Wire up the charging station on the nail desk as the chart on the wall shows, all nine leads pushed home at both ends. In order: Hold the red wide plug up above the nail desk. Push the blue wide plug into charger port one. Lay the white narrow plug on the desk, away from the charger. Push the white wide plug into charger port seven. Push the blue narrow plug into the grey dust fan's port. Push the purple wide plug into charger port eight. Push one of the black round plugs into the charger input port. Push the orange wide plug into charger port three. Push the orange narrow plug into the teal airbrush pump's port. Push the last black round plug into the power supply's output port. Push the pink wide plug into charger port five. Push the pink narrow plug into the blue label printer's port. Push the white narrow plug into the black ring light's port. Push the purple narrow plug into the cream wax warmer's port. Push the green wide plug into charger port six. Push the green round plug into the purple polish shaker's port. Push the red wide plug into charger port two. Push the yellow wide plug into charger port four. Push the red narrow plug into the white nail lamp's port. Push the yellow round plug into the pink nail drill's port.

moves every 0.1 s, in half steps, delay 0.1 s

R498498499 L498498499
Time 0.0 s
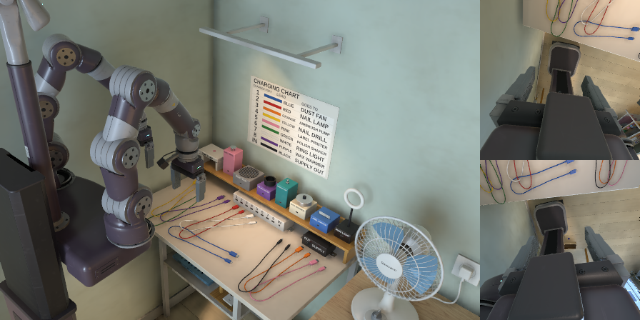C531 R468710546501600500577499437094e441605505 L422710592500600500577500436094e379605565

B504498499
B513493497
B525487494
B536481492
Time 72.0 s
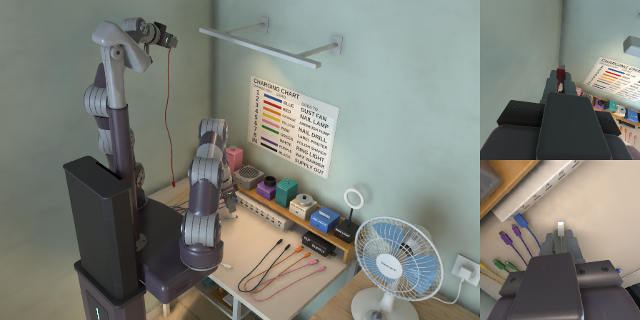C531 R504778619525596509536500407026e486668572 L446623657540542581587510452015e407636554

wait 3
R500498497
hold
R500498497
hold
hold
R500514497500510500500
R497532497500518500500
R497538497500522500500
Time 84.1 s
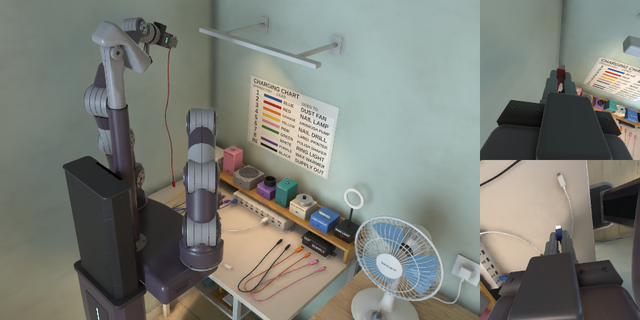C531 R488764573518597483429501430011e479650550 L446623657541542581587510451015e407636554

R530418488499462493500
R530422491500462492500
R528424492502462490500
R527424494502464490500
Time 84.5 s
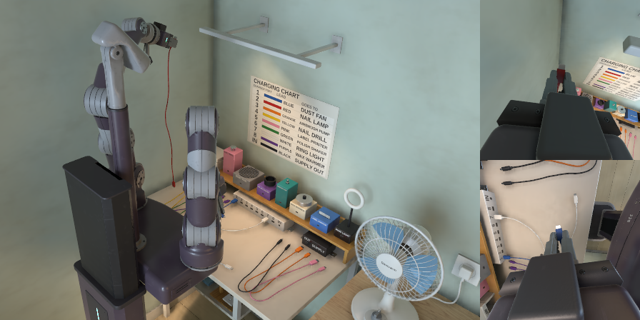C531 R494746570527596490452504413011e480640533 L446623657541542581587510451015e407636554

R526430495503466492500
R521440496502470493500e503480442
R516458496503478494500e502484462 Le500502500
R510472499502488496500e499490476
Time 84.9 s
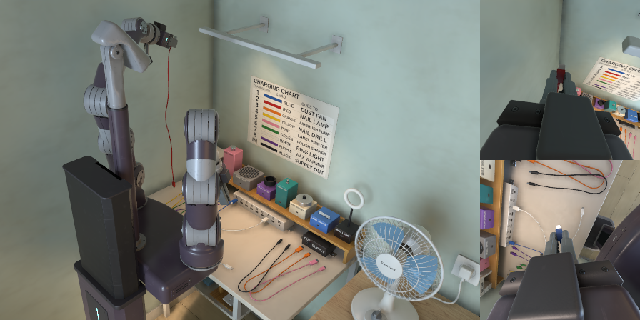C531 R499732569534594499474509404011e481636517 L446622656541541582587510452015e407636554

R506488500500494497500e499500487
R503494500e500500497
Re500502500
hold
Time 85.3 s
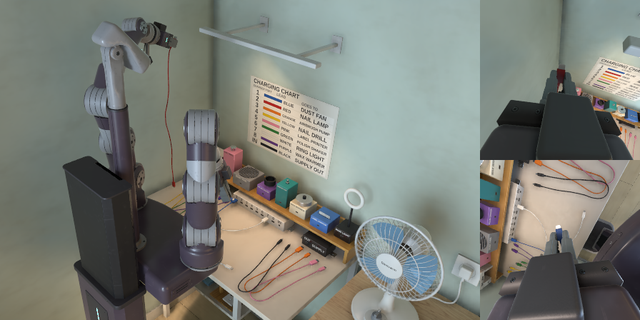C531 R500730569535594501478510403011e481634514 L446623657540542581587510451015e407636554

hold
hold
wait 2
R501500501
hold
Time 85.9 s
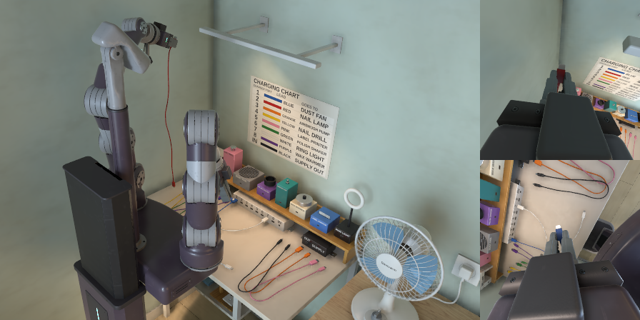C531 R500730569535594501478510403011e481635514 L446623657540542581587510452015e407637554

R500500500
hold
hold
R505508517499492501500
R508516537499482501500
